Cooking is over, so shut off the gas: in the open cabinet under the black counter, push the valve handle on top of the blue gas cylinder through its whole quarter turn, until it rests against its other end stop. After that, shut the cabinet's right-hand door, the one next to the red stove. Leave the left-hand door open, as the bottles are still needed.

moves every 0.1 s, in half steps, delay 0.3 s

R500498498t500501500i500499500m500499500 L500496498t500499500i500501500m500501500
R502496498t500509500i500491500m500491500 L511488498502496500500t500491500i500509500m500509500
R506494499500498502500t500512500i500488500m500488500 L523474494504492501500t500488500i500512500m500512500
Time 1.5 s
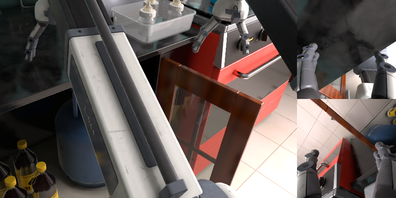C535 R562589448500600500400500500126t500425646i512574647m488574647e568534425 L454589416500600500600500500126t500575645i512426647m488426647e465536395

R512490500501498504500t500511499i500489499m500489499 L542466491506486503500t500489500i500511500m500511500
R516486499501498506500t500508499i500490499m500490499 L561464489508480503500t500492500i500511500m500511500
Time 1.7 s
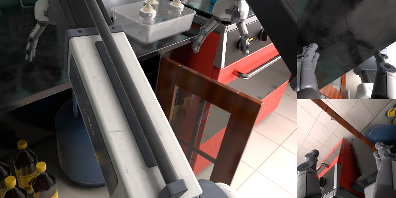C535 R562589448500600500400500500125t500428646i512570647m488570647e568534425 L455588416500600501600500501126t500572646i512429647m488429647e466535395

R520482500501496508500t500506500i500489500m500489500 L578474486509474504500t500494500i500511500m500511500
R526480501500494510500t500506500i500488500m500488500 L586488485509468506500t500494500i500511500m500511500
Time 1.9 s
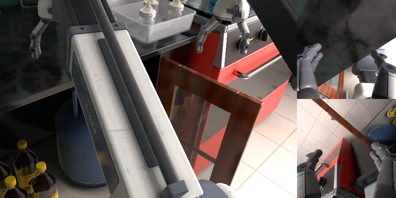C535 R563588448499600499400499499111t500435646i512563647m488563647e569534425 L457585415499600502600501504111t500565646i512436647m488436647e467534394

R528480501500494510500t500506500i500495500m500495500 L590506486511466506500t500494500i500504500m500504500
R530480501500494512500t500507500i500495500m500495500 L592516486511468504500t500493500i500504500m500504500
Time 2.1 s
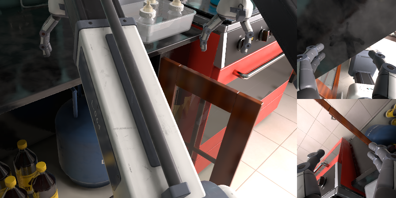C535 R565587449497600500400497499100t500440645i512557646m488557646e571533425 L464582414498600505599502512101t500560646i512442647m488442647e473532391

R532478502500494512500i500499500m500499500 L590524488511468504500t500492500i500504500m500504500
R534476502500492512500t500505501i500492500m500492500 L589532492511466504500t500499500
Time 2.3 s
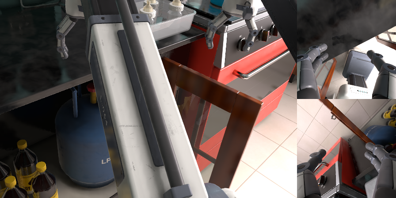C535 R568585449493600500400493496089t500444646i512550647m488550647e575532425 L474582413494600508597504524090t500557646i512449647m488449647e482531388

R530476501500492512500t500501500i500499500m500499500 L587540494512466502500t500489500i500513499m500513499
R528478503500494512500t500503500i500496500m500496500 L582548497512468502500t500498500i500501500m500501500
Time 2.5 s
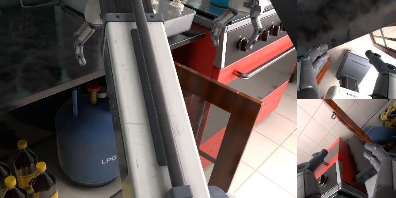C535 R571583449488599499401488494084t500448646i512549647m488549647e580530425 L483584412491599512593504536085t500552646i512450647m488450647e492534384

R526482503500496510500i500502500m500502500 L573552499511470504500t500491499i500506500m500506500
R522484500501496508500 L567550502510472502500t500503499i500495500m500495500
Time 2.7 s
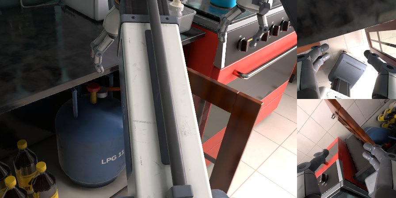C535 R575580450483598499402483490078t500450646i512545647m488545647e587528426 L495589411488598515586503550077t500549646i512455647m488455647e506540379

R516486499499496506500 L555542502508478501500
R512490500499496504500 L538530501506484501500
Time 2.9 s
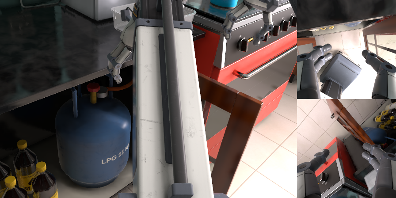C535 R577579450480598499403480489077t500451646i512545647m488545647e589527427 L501594411485597517582503557071t500546646i512457647m488457647e510542378

L523518498504490501500
R502496498 L511506498
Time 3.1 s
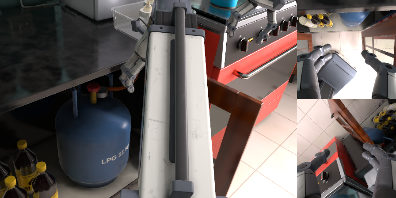C535 R579577450477597498403477488077t500452646i512546647m488546647e593526427 L507599412482597518576501565071t500545645i512457647m488457647e517547377

R500496498
hold
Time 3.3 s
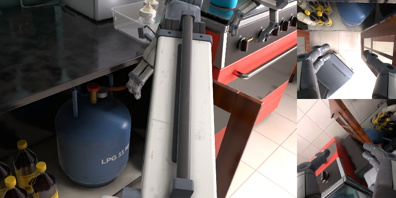C535 R580577450476597498404476487077t500452646i512546647m488546647e595526428 L511602412481596519572501569077t500548645i512454647m488454647e521551377

hold
hold
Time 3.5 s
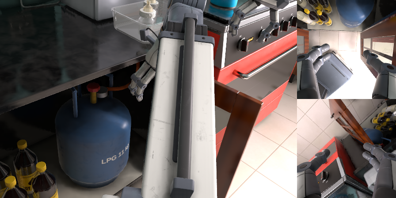C535 R580576450476597498404476487077t500452646i512547647m488547647e595526428 L512603412480596520572500570077t500548645i512454646m488454646e522552376

hold
R500496498 L498496498
hold
L500496498
R500496498
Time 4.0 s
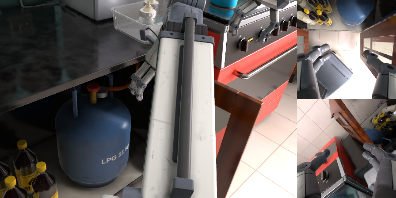C535 R580576450476597498404476487077t500452646i512547647m488547647e595526428 L512603412481596520572500570077t500548645i512454646m488454646e522552376

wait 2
R498504498e500508498 L500504498e500506500
R498516498e500520498 L500516498e500518500
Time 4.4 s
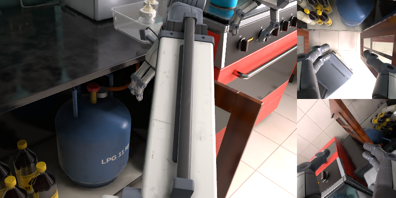C535 R580576450476597498404476487077t500452646i512547647m488547647e595525428 L512602412481596520572500570077t500548645i512454646m488454646e522551376

R500530498e502532500 L500530500e500532500
R500540498e500542498 L500540500e500542500
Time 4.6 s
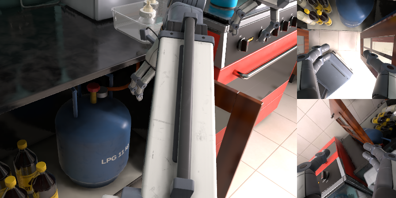C535 R580576450476597498404476487077t500452646i512547647m488547647e595525428 L512602412481596520572500570077t500548645i512454646m488454646e522551376

R500552498e500552498 L500552498e498552498
R500556498e500558498 L500556498e498556498
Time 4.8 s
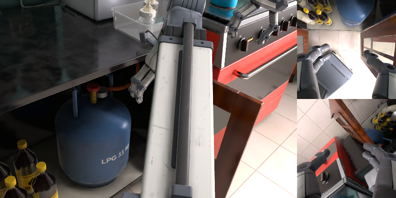C535 R580579450476597498404476487077t500452646i512547647m488547647e595527428 L512605412481596520572500570077t500548645i512454646m488454646e522553376

R500548500e500550500 L500548498e498550498
R500544500e500546500 L500544498e498548500
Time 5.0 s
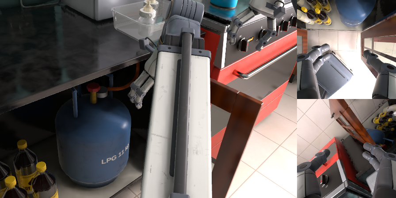C535 R580584450476597498404476487077t500452646i512547647m488547647e595532428 L512610412481596520572500570077t500548645i512454646m488454646e522558376

R500544498e500548498 L498546498e498548498
R500544498e500548498 L498546500e498548500
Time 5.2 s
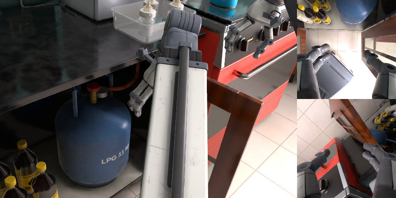C535 R580590450476597498404476487077t500452646i512547647m488547647e595538427 L512616412481596520572500570077t500548645i512454646m488454646e522564376

R500544498e500546498 L500544500e500546500
R500544498e500546498 L500544500e500546500
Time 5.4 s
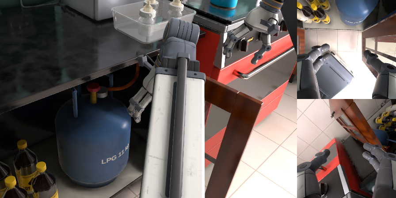C535 R580595450476597498404476487077t500452646i512547647m488547647e595543428 L512621412481596520572500570077t500548645i512454646m488454646e522569376

R500544498e500546500 L500542498e500546498
R500542500e500546500 L500542498e500544498
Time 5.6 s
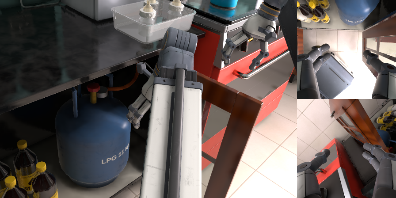C535 R580600450476597498404476487077t500452646i512547647m488547647e595548427 L512627412481596520572500570077t500548645i512454646m488454646e522574376

R500542500e500546500 L500544498e500546498
R500540498e500542498 L500540498e500544500
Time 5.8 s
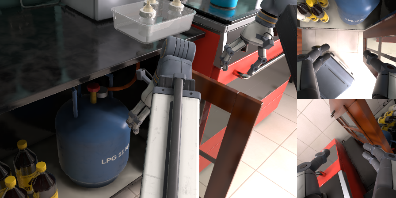C535 R580605450476597498404476487077t500452646i512547647m488547647e595553427 L512632412481596520572500570077t500548645i512454646m488454646e522579376

R498530498e500536498 L500530500e500536500
R498516498 L500518500
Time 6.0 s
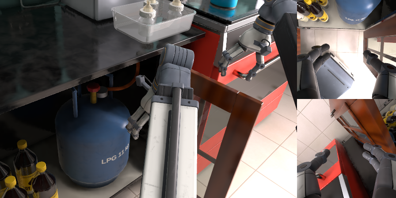C535 R580610450476597498404476487077t500452646i512547647m488547647e595558428 L512636412481596520572500570077t500548645i512454646m488454646e522584376

hold
R500498498 L500498498
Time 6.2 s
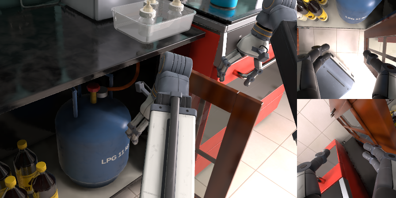C535 R580615450476597498404476487077t500452646i512547647m488547647e595563428 L512641412481596520572500570077t500548645i512454646m488454646e522589376

hold
hold
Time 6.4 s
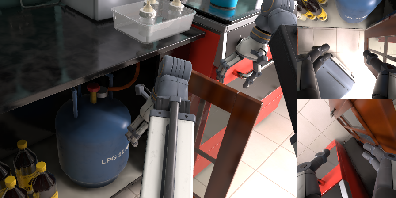C535 R580616450476597498404476487077t500452646i512547647m488547647e595565428 L512642412481596519572500570077t500548645i512454646m488454646e522591376

Rt500501500i500498500m500498500 L494502511505500505500t500497500i500502500m500502500
Rt500510500i500490500m500490500 L485506526512500510500t500489500i500510500m500510500
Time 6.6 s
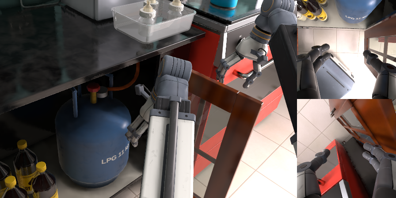C535 R580616450476597498404476487077t500452646i512547647m488547647e595565428 L512642412481596520572500570077t500548645i512454646m488454646e522591376

Rt500511500i500488500m500488500 L478508541518500515500t500496500i500503500m500503500
Rt500510500i500495500m500495500 L474510552521500520500t500486499i500511499m500511499
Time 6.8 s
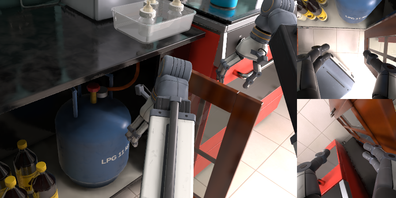C535 R580616450476597498404476487077t500452646i512547647m488547647e595565428 L512642412480596520572500570077t500548645i512454646m488454646e522591376

Ri500495500m500495500 L471512560524500525500t500495500i500505500m500505500
Rt500503499 L468514561526500525500t500495500i500505500m500505500
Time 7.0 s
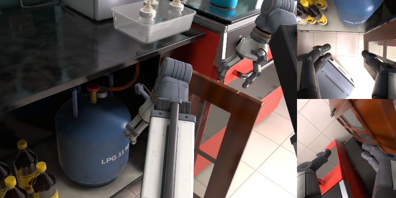C535 R580616450476597498404476487067t500457646i512541647m488541647e595565428 L509643416476594525572500570066t500542645i512459647m488459647e523592377

Rt500511498i500490499m500490499 L464514561528500525500t500493499i500506500m500506500
Rt500503500i500498500m500498500 L463512560528500525500t500482496i500514498m500514498
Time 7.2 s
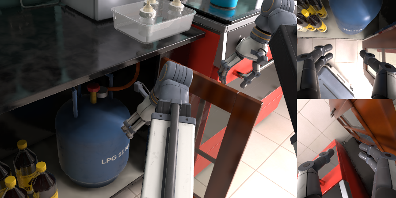C535 R580616450476597498404476487057t500463646i512537647m488537647e595565427 L506644422469590531572500570057t500537645i512462646m488462646e523595378

Rt500498500i500501500m500501500 L464510561528502525500t500501500i500501500m500501500
Rt500495501 L463510560528502525500t500507502i500496501m500496501
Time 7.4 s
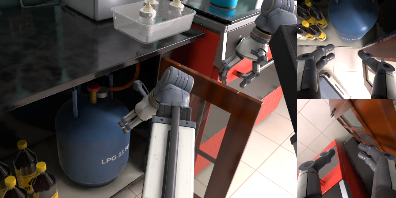C535 R580616450476597498404476487053t500465645i512535647m488535647e595565427 L503646429461583539571501570053t500535645i512465646m488465646e524599380

L461510560528502525500
L459508559530500526500
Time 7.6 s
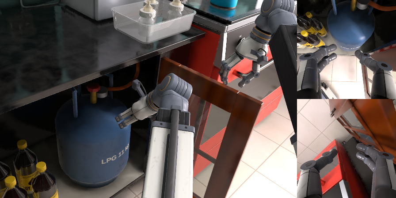C535 R580616450476597498404476487045t500469645i512532646m488532646e595565427 L499647435454575547572501570035t500525643i512472645m488472645e525604382

L458502561530500526500
L456496563528502525500
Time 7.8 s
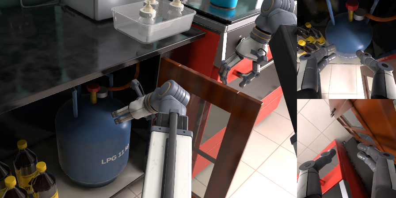C535 R580616450476597498404476487051t500466645i512534646m488534646e595565427 L494648442448566554572500569047t500532645i512468646m488468646e525609384

L456492563526502523500
L457490559523502520500
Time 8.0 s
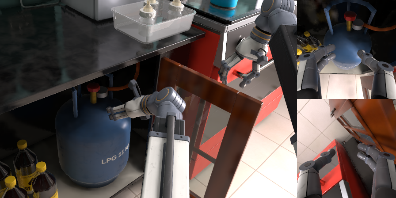C535 R580616450476597498404476487052t500465646i512534646m488534646e595565427 L490649449442555560572500569051t500534646i512466647m488466647e524614386

L463490548516502513500
L471494533511502508500
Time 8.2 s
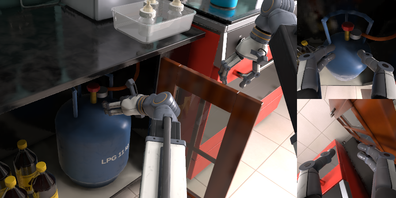C535 R580616450476597498404476487052t500465646i512534646m488534646e595565427 L485649456438544565573500569051t500535646i512466647m488466647e523620390

L483496517
L495496505502500502500
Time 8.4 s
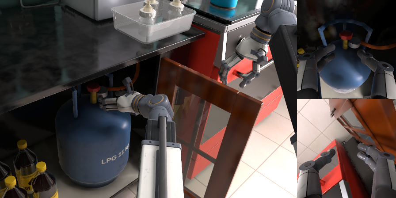C535 R580616450476597498404476487052t500465646i512534646m488534646e595565427 L481648462436535568573500568051t500535646i512466647m488466647e520624394

hold
L500498498
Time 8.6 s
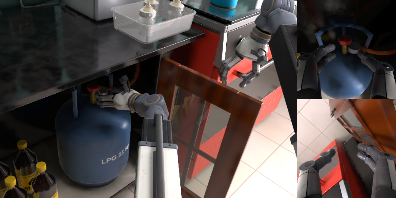C535 R580616450476597498404476487052t500465646i512534646m488534646e595565427 L478647465436531570573500568051t500535646i512466647m488466647e518626397

L498498500
L488498512498496498500
